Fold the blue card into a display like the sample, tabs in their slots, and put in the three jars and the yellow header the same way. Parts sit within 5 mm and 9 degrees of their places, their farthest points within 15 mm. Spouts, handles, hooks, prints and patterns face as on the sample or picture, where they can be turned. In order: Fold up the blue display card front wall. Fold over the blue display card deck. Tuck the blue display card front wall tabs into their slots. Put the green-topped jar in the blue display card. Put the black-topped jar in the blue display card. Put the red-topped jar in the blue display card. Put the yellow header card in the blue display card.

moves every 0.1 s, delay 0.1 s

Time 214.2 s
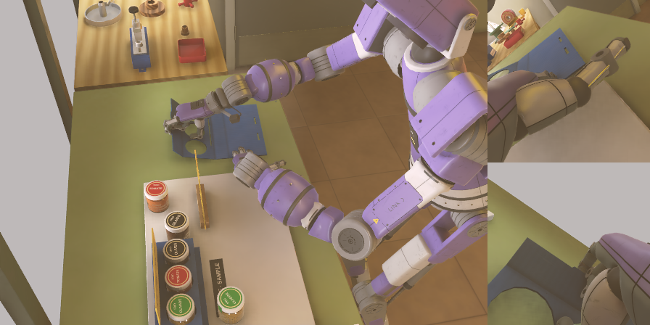C547 R456765524465593495407464488029t515517607i516580608m506543574r490540566e562727565 L505776491497599511513512402072t609440558i527360602m505346602r485359603e564735416

Rm501500500 Lm500502502
Ri501493497 Lm499501500
Rm501501500
R501507500500500502500t501500500i501493498
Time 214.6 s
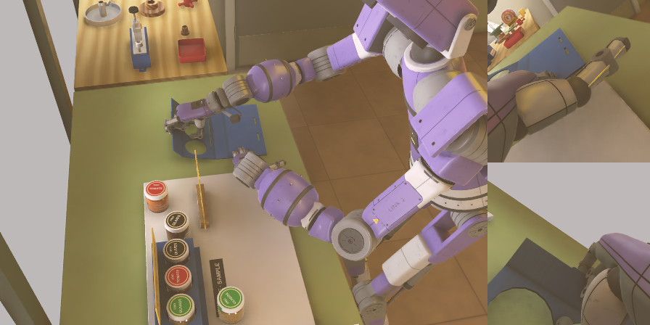C547 R456765524464593495408464488029t516517607i516579608m506543574r490540566e562727565 L505776491496599511513512402072t609440558i527360602m504347602r485359603e564735416

R501508500500500504500t501503500i501494499
R502509501499500505500t501504499m499500500
R502509501498500506500t501504500i500495499 Lm500501502
R501508501499500506500i500499499 Lm501504505
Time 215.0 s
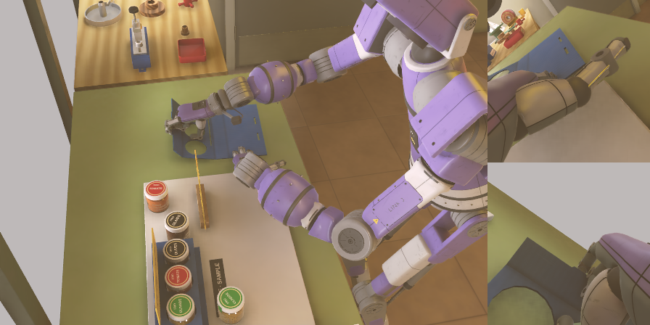C547 R456765524461592495409461488028t516519606i516580609m507544574r490540566e563728565 L505776491496599511513512402072t609440558i527360601m504347601r485359603e564735416

R501508500499500505500i500499500 Lm501505507
R501508501499500504500
Rt501502500 Lm501504505
R499509501 Lm501503503
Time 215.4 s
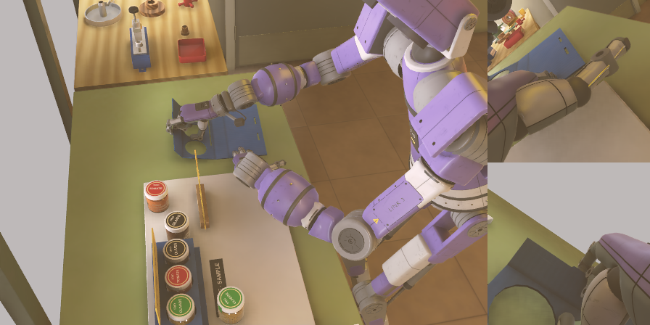C547 R457765524457590494411457488027t516522606i516583610m506544574r490540566e566730564 L505776491496599511513512402072t609440558i527360602m504347603r485360603e564734416

Rt501505499i501487498m500500499r500500499 Lm501496495
Rt502514496i503477494m500500497r500500497 Lm501495492
Rt503521493i505470489
Ri504474489m500500497r500500497 Lm500495493
